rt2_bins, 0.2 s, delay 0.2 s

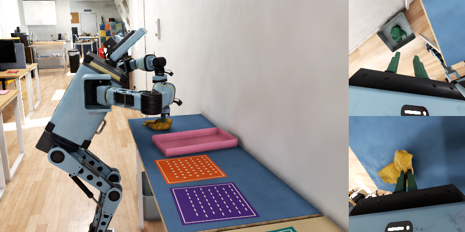R 409 -129 63, -1 41 -91, 1 -91 -41, 6. L 465 299 137, 0 0 -100, -70 -71 0, 36. Base. Camera 104 -1976 589, 19 95 -26, 98 -20 -1

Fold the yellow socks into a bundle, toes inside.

0 128 116 118 132 127 128 247 128 128 128 128 128 128 172 128 128 128
